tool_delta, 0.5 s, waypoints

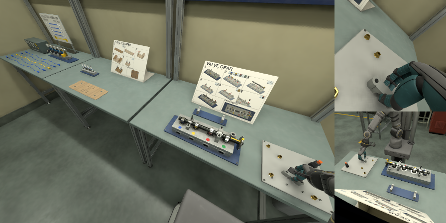R 554 574 171, 0 100 0, 75 0 66, 13, tips 13 26 104, 20 52 105, 6 51 105. Base. Camera 597, 0 71 71, 100 0 0

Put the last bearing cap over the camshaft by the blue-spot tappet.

R582476422501500458487t501515494i499494498m499492496
